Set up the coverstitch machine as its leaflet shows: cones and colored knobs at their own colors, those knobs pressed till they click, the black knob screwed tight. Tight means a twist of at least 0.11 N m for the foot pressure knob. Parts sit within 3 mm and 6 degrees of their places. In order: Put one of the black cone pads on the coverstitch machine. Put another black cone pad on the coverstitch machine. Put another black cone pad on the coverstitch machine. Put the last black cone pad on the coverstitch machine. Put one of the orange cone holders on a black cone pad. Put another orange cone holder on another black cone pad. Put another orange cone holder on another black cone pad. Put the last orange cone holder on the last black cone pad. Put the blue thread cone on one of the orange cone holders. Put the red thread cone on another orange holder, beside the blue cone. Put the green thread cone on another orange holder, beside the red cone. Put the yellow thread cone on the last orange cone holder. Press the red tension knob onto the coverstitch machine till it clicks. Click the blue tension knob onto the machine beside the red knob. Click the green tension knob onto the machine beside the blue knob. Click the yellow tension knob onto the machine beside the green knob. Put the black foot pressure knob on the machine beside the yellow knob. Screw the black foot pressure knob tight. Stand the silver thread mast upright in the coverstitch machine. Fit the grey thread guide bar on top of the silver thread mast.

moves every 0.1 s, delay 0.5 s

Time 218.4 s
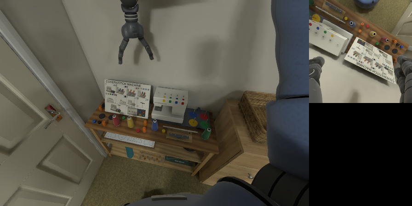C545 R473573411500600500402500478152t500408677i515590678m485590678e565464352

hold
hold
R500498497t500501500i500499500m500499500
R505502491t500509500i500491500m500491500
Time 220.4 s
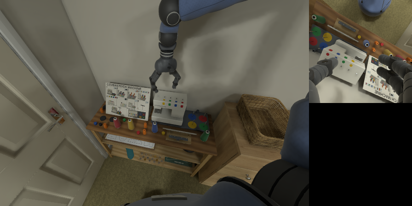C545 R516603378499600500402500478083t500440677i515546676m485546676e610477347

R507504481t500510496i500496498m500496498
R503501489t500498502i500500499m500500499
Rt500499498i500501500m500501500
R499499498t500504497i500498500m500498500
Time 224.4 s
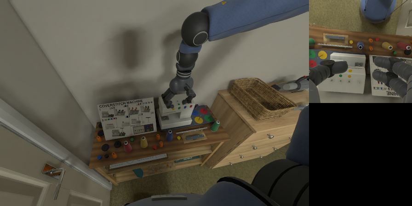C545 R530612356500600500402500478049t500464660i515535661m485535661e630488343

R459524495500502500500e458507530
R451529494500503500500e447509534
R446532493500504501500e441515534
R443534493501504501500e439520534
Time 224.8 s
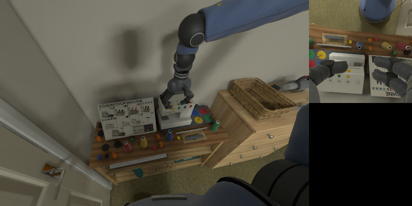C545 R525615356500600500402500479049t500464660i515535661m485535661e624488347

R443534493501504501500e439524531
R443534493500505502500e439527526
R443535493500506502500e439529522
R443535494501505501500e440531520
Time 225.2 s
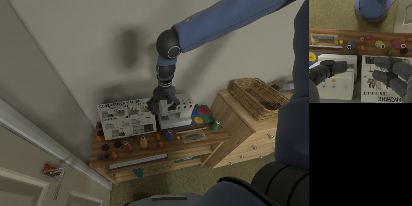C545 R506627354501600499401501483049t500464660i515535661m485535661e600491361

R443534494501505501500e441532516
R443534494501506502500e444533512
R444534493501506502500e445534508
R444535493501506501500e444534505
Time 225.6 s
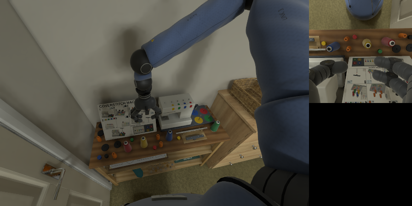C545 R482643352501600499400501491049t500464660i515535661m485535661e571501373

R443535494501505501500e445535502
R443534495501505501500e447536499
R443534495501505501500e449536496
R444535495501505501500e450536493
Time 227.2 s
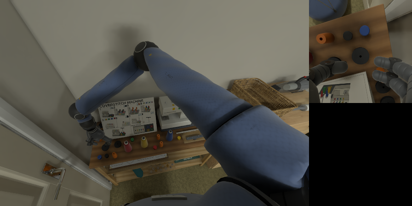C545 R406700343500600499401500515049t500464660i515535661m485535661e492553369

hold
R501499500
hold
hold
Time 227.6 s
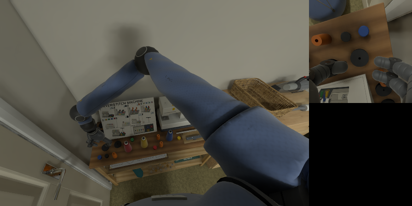C545 R406702342499600500401499515049t500464660i515535661m485535661e493557369

hold
R500501500
R500503500
R500504500500499500500
R501504501e506512502
R501504501500499500500e506516502
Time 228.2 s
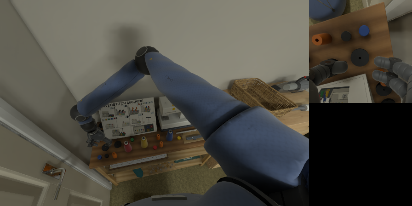C545 R406702342499600500401499515049t500464660i515535661m485535661e493557369

R501505501500499500500e507517502
R500504500e504514501
R501504500501499500500
R500504500501498500500
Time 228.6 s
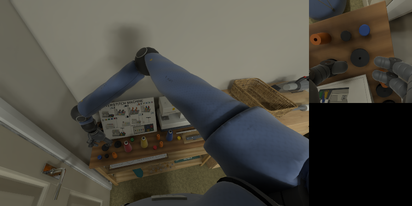C545 R406704343500600500401500514049t500464660i515535661m485535661e493558369

R500505500
R500505500
R501504500500499500500
R501504500
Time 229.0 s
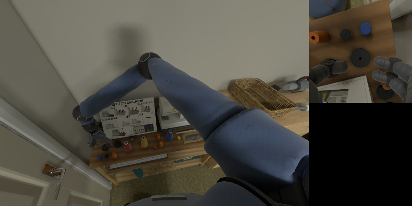C545 R406706344499600500401499513049t500464660i515535661m485535661e495565369

R500504499
R499504499
R499504499
R500505499
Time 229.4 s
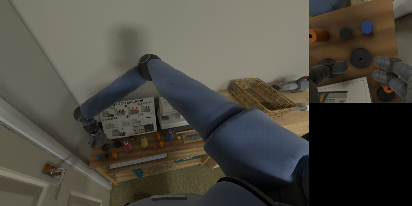C545 R407709344500600500401500511049t500464660i515535661m485535661e495566369

R500505499
R500504499
R500504499
R500505499
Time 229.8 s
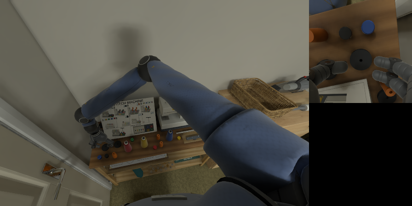C545 R407711344500600500401500510049t500464660i515535661m485535661e495568369

R500505499
R500505499
R500504499
R500504499
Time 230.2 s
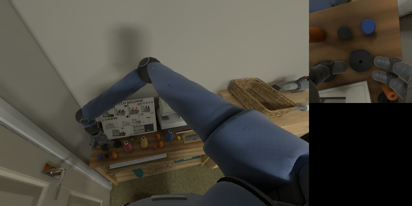C545 R407713344500600500401500510049t500464660i515535661m485535661e495570369

R500504500e504509500
R500505500e506515500
R500505499e508518500
R500505498
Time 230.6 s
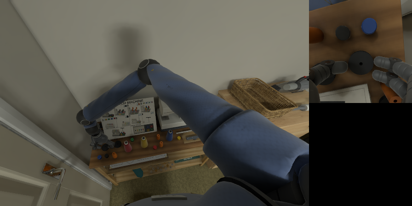C545 R407716344500600500401500510049t500464660i515535661m485535661e494571368

R500504499
R500499499
hold
R499499499t500500501
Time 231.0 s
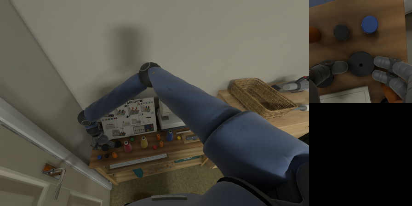C545 R407718344499600500401499510049t500464660i515535661m485535661e496575368

hold
hold
hold
R500497499
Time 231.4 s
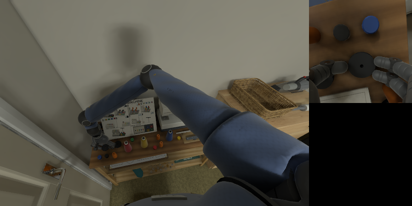C545 R407719344499600500401499510050t500463660i515536661m485536661e497578368

R500495499
R500495499
hold
hold
hold
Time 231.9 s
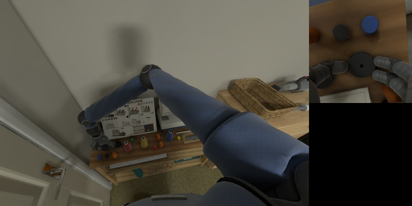C545 R407718344500600500401500510050t500463660i515536661m485536661e496578368

Rt500505499i500495499m500495499
Rt500505499
Rt500504499
Rt500502499i500499499m500494499
Rt500504498i500498499m500498499
Rt500506498i500496499m500497499
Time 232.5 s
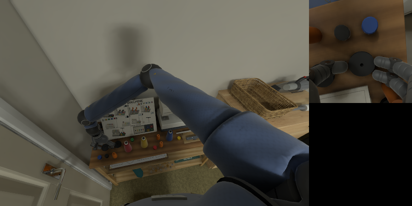C545 R407717344499600500401499510050t500463660i515536661m485536661e497577368

Rt500508497i500495498m500495498
Rt500509497i500494498
hold
hold
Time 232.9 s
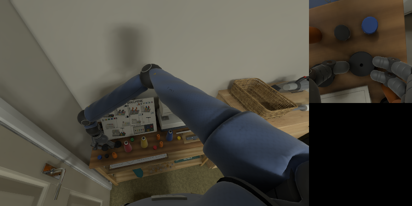C545 R407717344500600500401499510043t500466660i515533661m485532661e497577368

R500495498
R501488497
R505477497e507483506
R510467498e512476509
R520459500500499500500e522472513
R532456505500497500500e534467517
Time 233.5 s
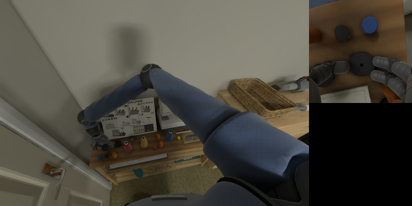C545 R407717344499600500401499510043t500467660i515533661m485532661e497577368

R542455509499496500500e541464518
R549457511499496499500
R553461512499496499500
R556466513499495499500
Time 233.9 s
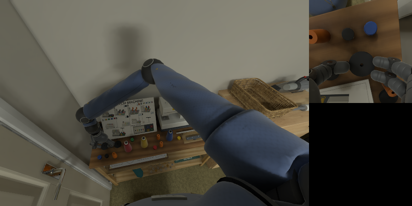C545 R409708343499600500401499510043t500467660i515533661m485532661e500570371

R558471514499495499500e559473510
R560476515499495499500e558474506
R561479515500494499500e560477503
R561481515500494499500e565481501
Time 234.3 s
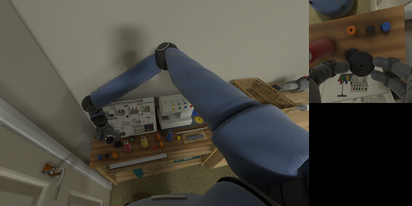C545 R425690347498600501400498505043t500467660i515533661m485532661e516555378

R562482515499494498500e566483498
R562483515499494498500e565483494
R562483515500493499500e568485490
R562482515500493499500e568484486
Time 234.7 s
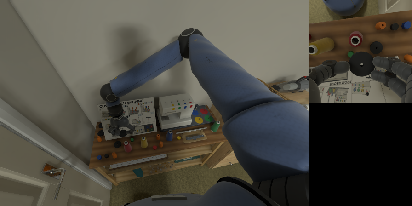C545 R449677353498600500400498498043t500467660i515533661m485532661e542543383

R562482516500493499500e567484482
R561482517500493499500e566485478
R560482519500493499500e565488475
R559481520500493499500e563490472
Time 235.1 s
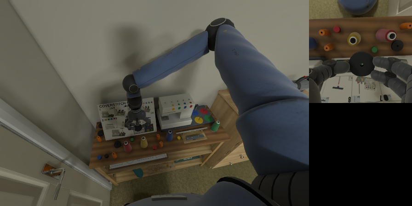C545 R476670359499600500401499489043t500467660i515533661m485532661e569535382

R559481521500493499500e558492470
R558481523500493499500e555492468
R557480525500493499500e551493467
R557480525500493498500e548495467
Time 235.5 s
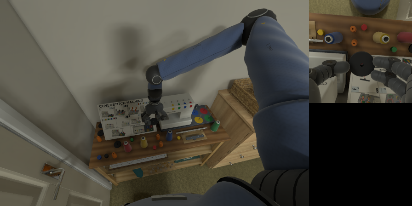C545 R506661368498600500403498477043t500467660i515533661m485532661e606526371

R556480526500494498500e543497468
R556480528500494499500e538498468
R556480529500493499500e535498469
R557482529501493498500e530500472
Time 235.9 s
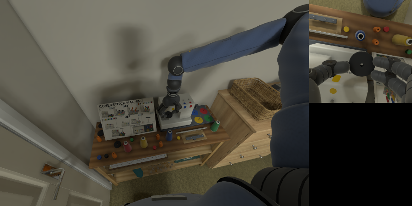C545 R528655376498600500405498468043t500467660i515533661m485532661e625523361

R556488529501494498500e524503477
R556496530500494499500e520507481
R554507532500494499500e515510487
R551519532501494498500e509513494
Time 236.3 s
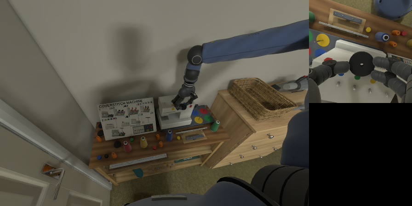C545 R555646389498600499410498457043t500467660i515533661m485532661e648521343

R546531531501494498500e504517501
R540540529501495499500e498517507
R535547527501495499500e494519512
R531550525502495499500e491522515
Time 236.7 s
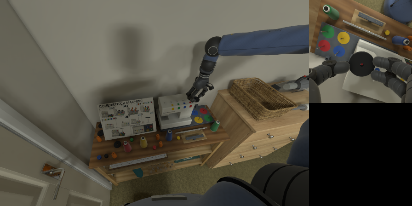C545 R576642401498600499414498449043t500467660i515533661m485532661e656522335

R528550524502496499500e489521516
R526549522502496499500e487521517
R523543520502497499500e490526514
R520536517502498499500e494534510
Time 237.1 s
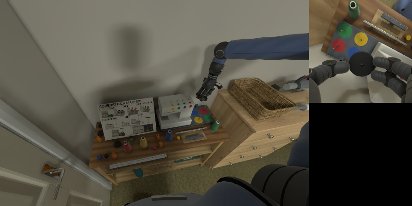C545 R597655414498600498418498442043t500467660i515533661m485532661e657528335

R516529513502498499500e496535507
R511522509e498531504
R505513505e499521503
R501506501501500500500
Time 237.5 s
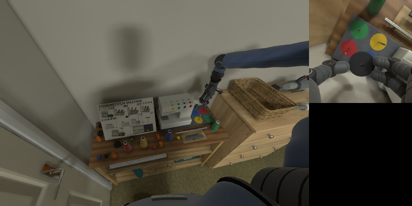C545 R611679426499600498423498436043t500467660i515533661m485532661e652538342

R499500500
hold
hold
hold
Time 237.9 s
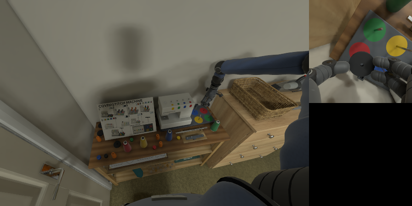C545 R618691431500600499425499434043t500467660i515533661m485532661e651550343

hold
R499498498
hold
hold
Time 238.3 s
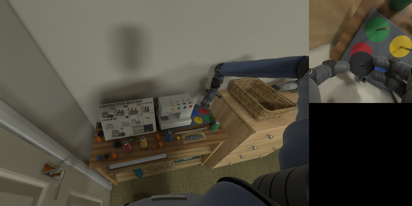C545 R618693432500600499425499434043t500467660i515533661m485532661e652551344

hold
R499498499
hold
R498499499
R499502499
R499503499
R499504499
R499503499
hold
R499499498
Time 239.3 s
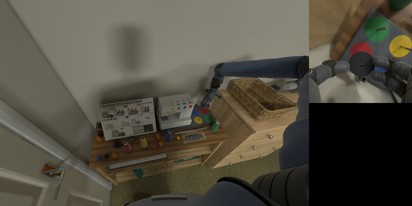C545 R618693432500600499425499434043t500467660i515533661m485532661e651551344

hold
hold
R499507499
R499516499
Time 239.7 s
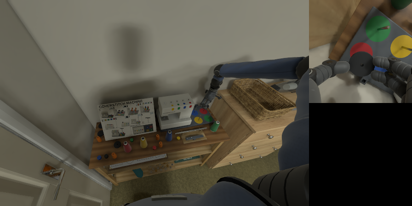C545 R618695432500600499425499434043t500467660i515533661m485532661e651552344

R499522499
R499523499
R499523498
R500519499
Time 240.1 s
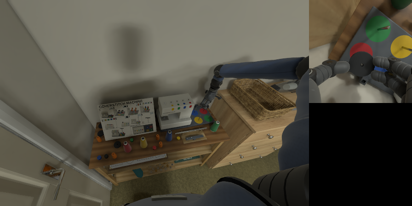C545 R618695431500600499425499434043t500467660i515533661m485532661e651552344

R500515499
R499510499
R499505498
hold
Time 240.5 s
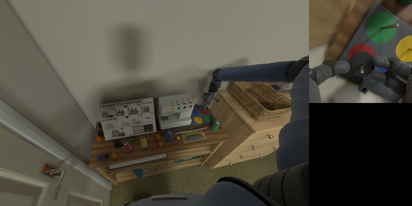C545 R618706431500600499425499434043t500467660i515533661m485532661e648559347

R499498499
hold
Rt500506498i500495499m500495498
Rt500502499i500498499m500498499
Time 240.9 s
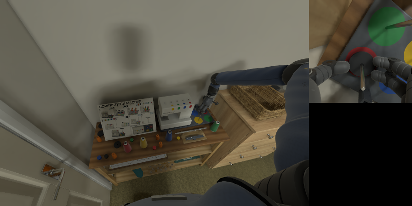C545 R618712431500600499425499434043t500467660i515533661m485532661e647561348

Rt500499500i500501500m500501500
Rt500498500i500503500m500503500
Rt500496500i500504503m500504502
Rt500496501i500502501m500503501
R499496499
R499487499t500499500e499495501
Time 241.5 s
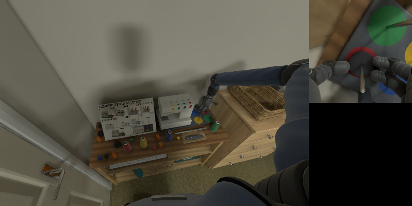C545 R618713432500600499425499434043t500467660i515533661m485532661e647562348

R500476499e502489499
R500462498e506483495
R499453496
R495450485
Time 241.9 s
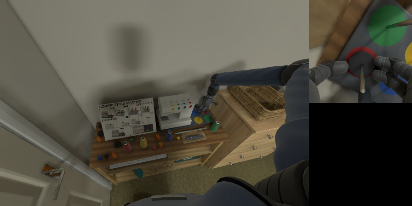C545 R618713431500600499425499434050t500463660i515536662m485536662e647562348

R491451472499501500500
R488457458499502500500
R484465449499503500500e524489471
R475473446499504500500e520491475
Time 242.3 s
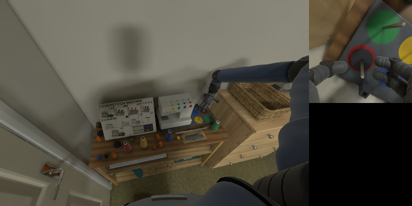C545 R618703431500600500425500434050t500463660i515536662m485536662e649555345

R465479448499504500500
R456487453498504500500
R450494457498504500500
R446498461498504501500e492500511
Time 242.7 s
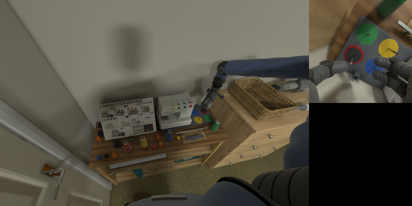C545 R615683421500600500424500435051t500463660i515536662m485536662e660547335

R444501464499504501500e487499517
R442502467499504501500e480501524
R441503467499505501500e477502527
R441504468499505501500e473502530
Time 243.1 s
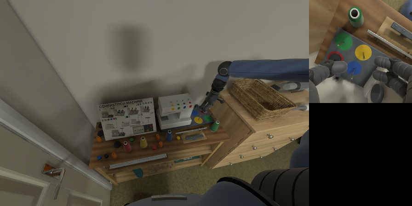C545 R599675398500600501420501441051t500463660i515536662m485536662e666546327

R441504468499505501500
R442504469499505501500
R442503470499505501500e461506534
R441504472499505501500e455505536
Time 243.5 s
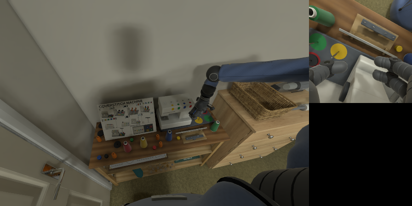C545 R578675385500600500417500445051t500463660i515536662m485536662e661544333

R439503475500505500500e450507537
R438503477500505501500e447507535
R437503480500505501500
R437503483500505501500
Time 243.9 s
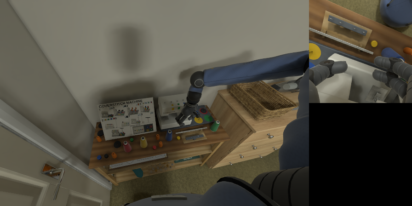C545 R554677372500600500412500452051t500463660i515536662m485536662e648546348

R437504486499505501500e439510527
R436503489499505501500e437508524
R435503491500504501500e438509521
R435503492500504501500e438510516
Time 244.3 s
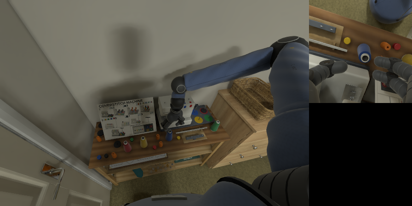C545 R525679361500600500409500460051t500463660i515536662m485536662e618548368

R436503492500505500500
R436503492500505500500
R435502492501504501500e439510505
R436503492501503501500e439510502
